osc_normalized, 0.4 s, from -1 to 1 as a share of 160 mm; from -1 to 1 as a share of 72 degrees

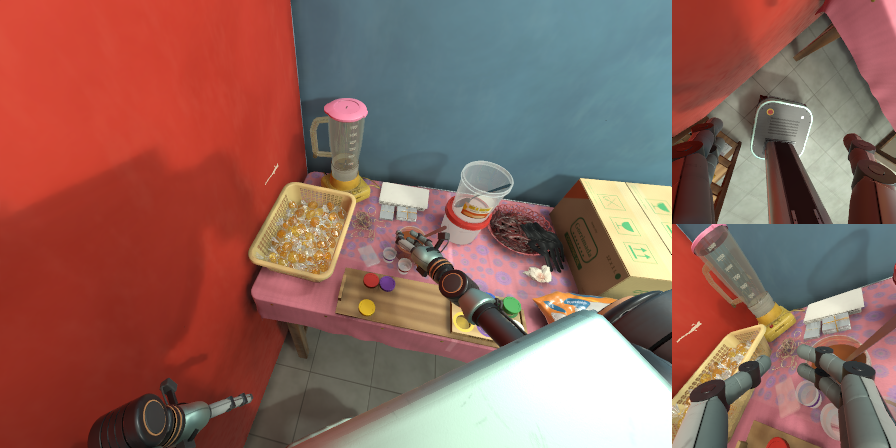R 521 -406 156, 94 -3 -35, -20 -85 -48, 28, tips 0 -23 146, 12 22 146, -12 22 146. L 272 179 130, 6 -19 -98, 17 -97 19, 126, tips 0 75 145, 12 -74 147, -12 -74 147. Base. Camera 121 -29 863, 57 -23 -79, -37 -93 0

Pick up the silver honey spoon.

[-0.201, -0.416, -0.112, 0.080, -0.145, -0.239, 0.56, 0.000, 0.000, 0.000, 0.000, 0.000, 0.000, 0.000, 0.000, 0.000, 0.000, 0.000, 0.000, 0.000, 0.000, 0.000, -1.00, 0.000, 0.000, 0.000, 0.000, 0.000, 0.000, 0.000, 0.000, 0.000, 0.000, 0.000, 0.000]
